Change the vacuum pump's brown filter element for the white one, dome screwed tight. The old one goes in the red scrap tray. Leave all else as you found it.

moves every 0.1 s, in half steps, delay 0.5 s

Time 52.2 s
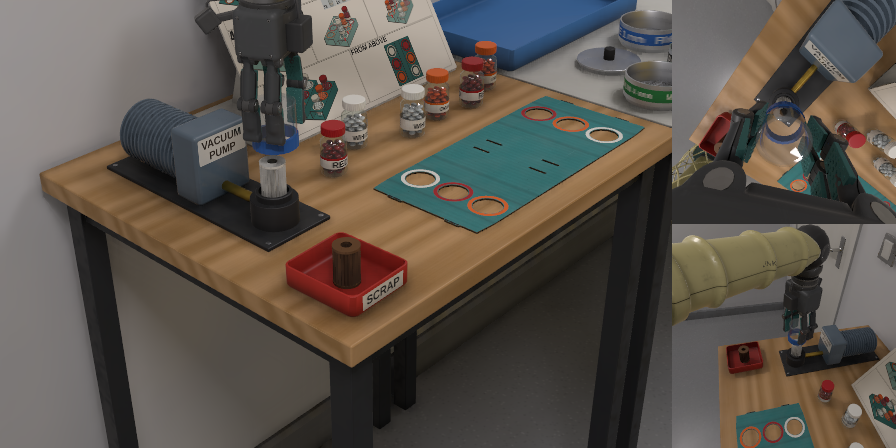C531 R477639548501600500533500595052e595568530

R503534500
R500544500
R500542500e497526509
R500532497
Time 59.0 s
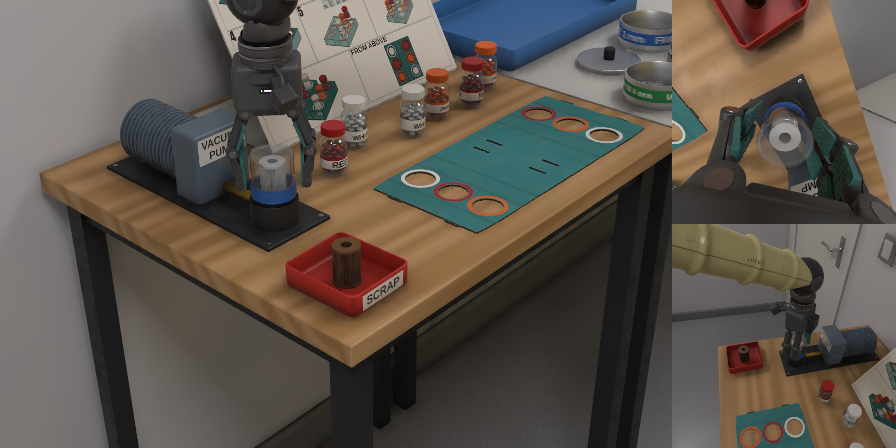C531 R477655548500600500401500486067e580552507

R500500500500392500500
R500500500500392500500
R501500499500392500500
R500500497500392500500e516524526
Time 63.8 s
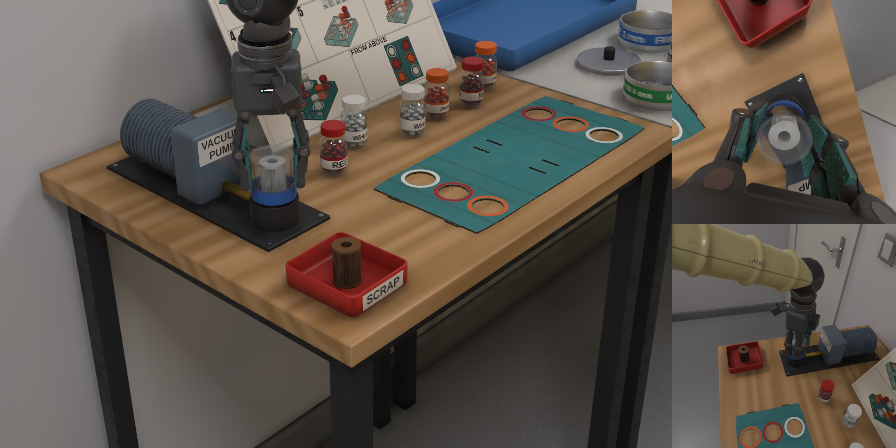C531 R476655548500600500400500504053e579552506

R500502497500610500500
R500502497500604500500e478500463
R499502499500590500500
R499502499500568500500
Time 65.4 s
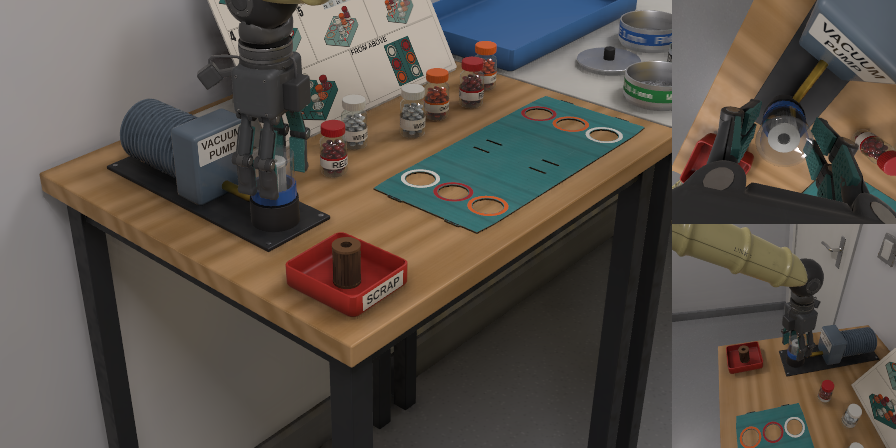C531 R477656548500600499543500590067e567550486

R500498500500394500500
R500498500500392500500e525502543
R500500500500392500500
R501500501500392500500
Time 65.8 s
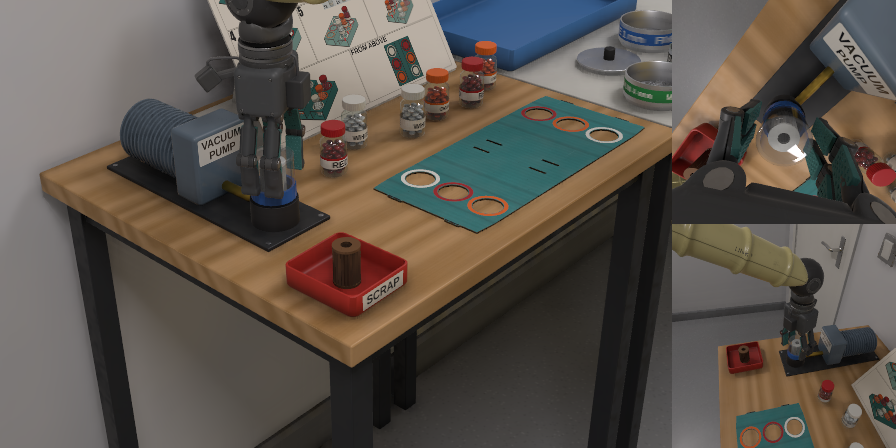C531 R477656548500600500522500598067e568549488

R501500499499392499500
R500500497499392499500e523514540
R500500500500392500500
R500500503500392500500
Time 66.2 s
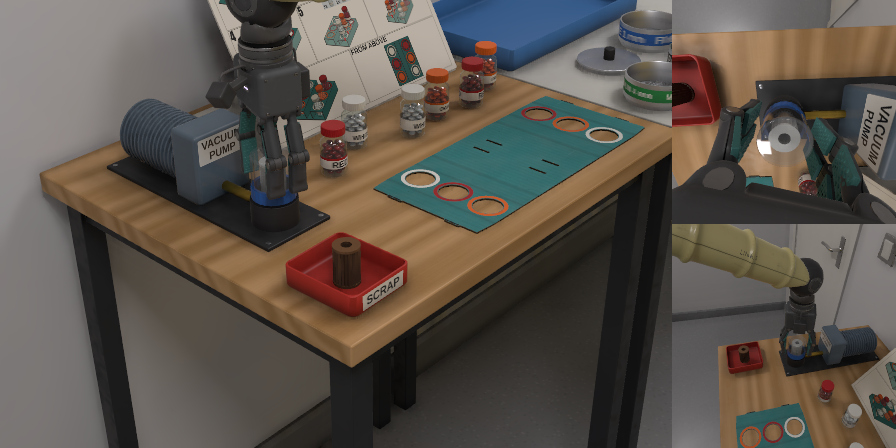C531 R477656548500600500446500584067e574549497

R501500499500392500500e521516536
R500500497500392500500
R500500500500392500500
R500500500501392499500e518522533
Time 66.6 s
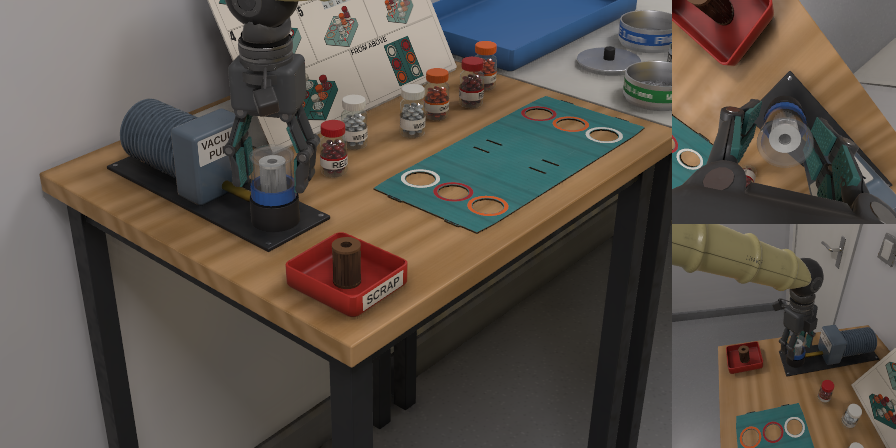C531 R477656548500600500401500516067e578551505

R500500500501392499500
R500500500499392499500
R500500497499392499500
R500500497500392500500e516524526
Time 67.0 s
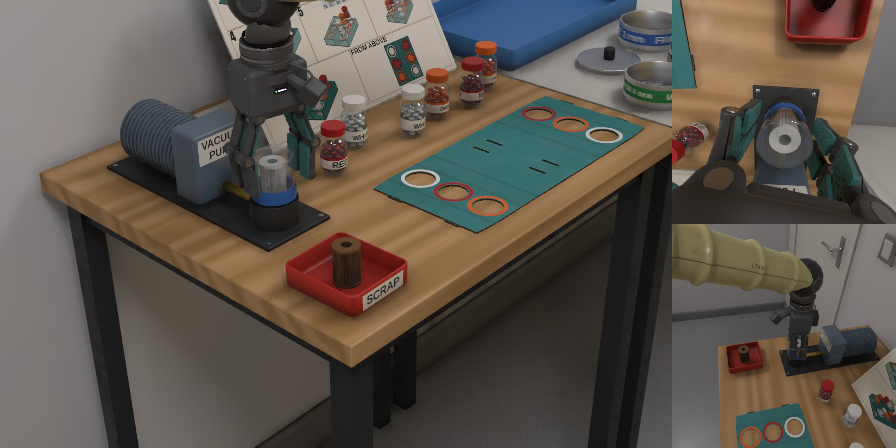C531 R477656548500600500422500437067e583555513

R500500500500394500500
R501502501500396500500
R500500500500398500500e512522522
R500498497500398500500
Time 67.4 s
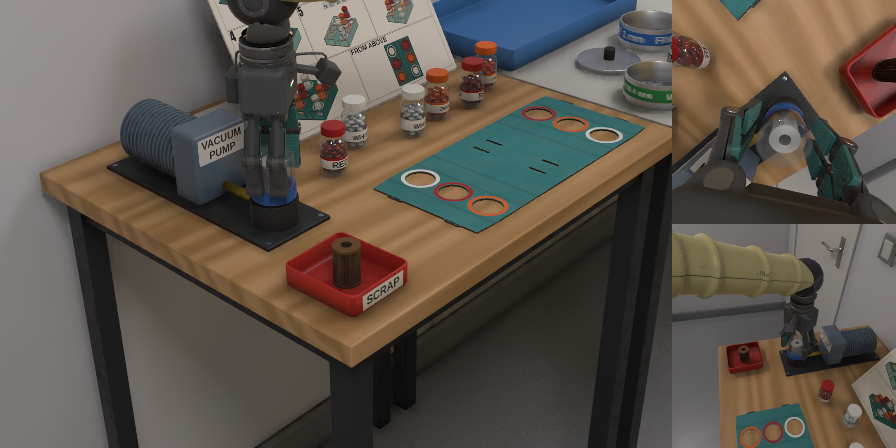C531 R477656548500600500504500400067e587561520

R501500499500396500500
R500500500500396500500e509522517
R499500499500398500500
R500502500500398497500e505526513
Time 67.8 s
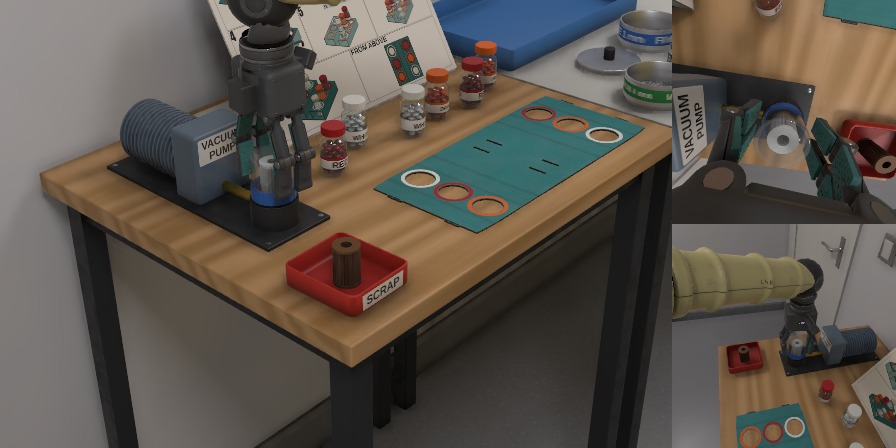C531 R477656548500600500569500428067e589564524

R500500500501398499500
R500500500500398500500
R500498500500400500500e507520512
R499498499500412500500
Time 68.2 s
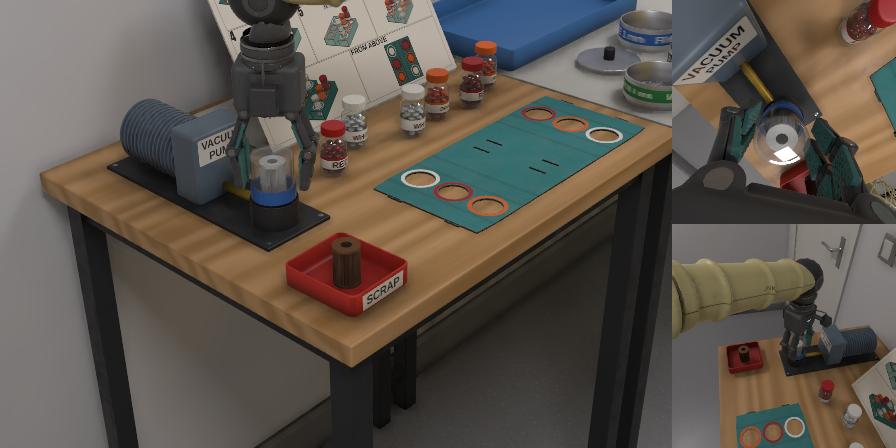C531 R477655548499600500600501498067e592569528

R500500497499432499460
R501502499499464499460
R500500500500490500460
R500500500500500500490
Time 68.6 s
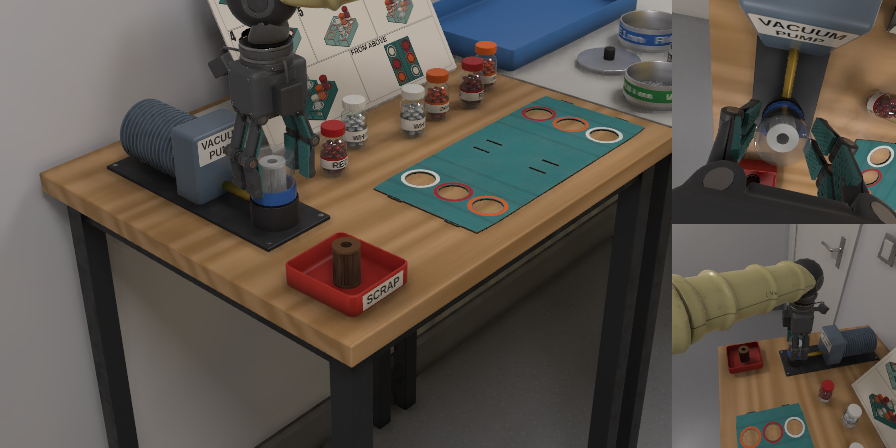C531 R477656548500600500572500570067e593573531

R500500500500512500490
R500500500501546501490e500496500
R500500500501576501500
R500500500501592501500
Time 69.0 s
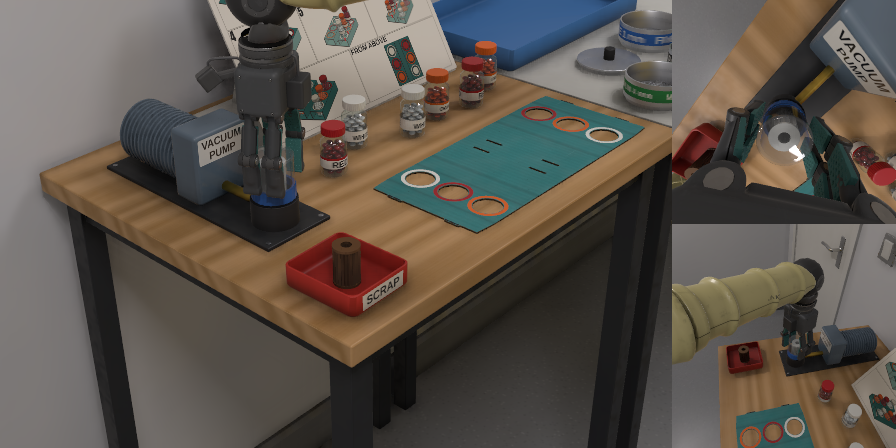C531 R477656548500600500528500596052e593576532

R499500501501600501500
R499500501500602500500e494484489
R500500503501602501500
R501500501501602501500
